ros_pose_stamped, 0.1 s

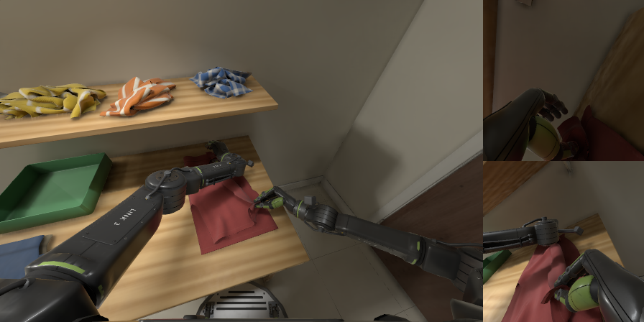R 409 -62 68, -8 92 -39, 100 9 1, 0, tips 14 35 125, 22 48 125, 4 51 127, -13 47 121, -27 49 109. L 692 139 44, 35 62 -70, -84 -13 -53, 50, tips 15 -13 124, 21 -77 126, 4 -78 125, -14 -80 123, -29 -82 110. Base. Head 0 46. Camera 104 -2 604, 70 0 -72, 0 -100 0
right_pose: {position: {x: 0.4092, y: -0.0618, z: 0.0683}, orientation: {x: -0.562, y: -0.617, z: -0.375, w: 0.403}}
right_gripper: {position: 0.0000}
right_thumb: {thumb_x: 0.0136, thumb_y: 0.0354, thumb_z: 0.1247}
right_index: {index_x: 0.0217, index_y: 0.0485, index_z: 0.1251}
right_middle: {middle_x: 0.0043, middle_y: 0.0506, middle_z: 0.1271}
right_ring: {ring_x: -0.0126, ring_y: 0.0473, ring_z: 0.1215}
right_little: {little_x: -0.0272, little_y: 0.0492, little_z: 0.1094}
left_pose: {position: {x: 0.6924, y: 0.1386, z: 0.0443}, orientation: {x: -0.750, y: 0.535, z: 0.042, w: 0.387}}
left_gripper: {position: 0.0495}
left_thumb: {thumb_x: 0.0148, thumb_y: -0.0131, thumb_z: 0.1243}
left_index: {index_x: 0.0213, index_y: -0.0773, index_z: 0.1264}
left_middle: {middle_x: 0.0040, middle_y: -0.0779, middle_z: 0.1254}
left_ring: {ring_x: -0.0136, ring_y: -0.0796, ring_z: 0.1226}
left_little: {little_x: -0.0287, little_y: -0.0819, little_z: 0.1104}
base: {forward: 0.0000, left: 0.0000, turn_left: 0.000}
head: {pan: -0.001, tilt: 0.800}

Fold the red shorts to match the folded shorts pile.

right_thumb: {thumb_x: 0.0201, thumb_y: 0.0737, thumb_z: 0.1052}
right_index: {index_x: 0.0187, index_y: 0.0278, index_z: 0.1142}
right_middle: {middle_x: 0.0047, middle_y: 0.0372, middle_z: 0.1196}
right_ring: {ring_x: -0.0126, ring_y: 0.0471, ring_z: 0.1214}
right_little: {little_x: -0.0271, little_y: 0.0499, little_z: 0.1094}
left_pose: {position: {x: 0.6896, y: 0.1357, z: 0.0433}, orientation: {x: -0.749, y: 0.535, z: 0.041, w: 0.387}}
left_gripper: {position: 0.0642}
left_thumb: {thumb_x: 0.0150, thumb_y: -0.0034, thumb_z: 0.1223}
left_index: {index_x: 0.0213, index_y: -0.0832, index_z: 0.1252}
left_middle: {middle_x: 0.0044, middle_y: -0.0828, middle_z: 0.1248}
left_ring: {ring_x: -0.0127, ring_y: -0.0832, ring_z: 0.1219}
left_little: {little_x: -0.0271, little_y: -0.0858, little_z: 0.1088}
base: {forward: -0.0001, left: 0.0002, turn_left: 0.000}
